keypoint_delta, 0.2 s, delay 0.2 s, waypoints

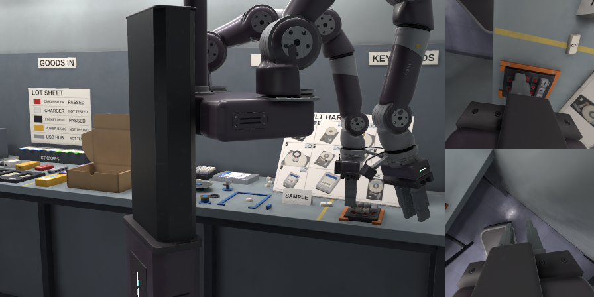R 423 298 998, 31 95 5, 43 -9 -90, 28. L 357 350 1284, -1 100 0, 38 0 92, 0. Base. Camera 1245, 0 15 99, 100 0 0

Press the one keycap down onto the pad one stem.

R498499499501500501501500501 L498495501510500519493500478 B501500500
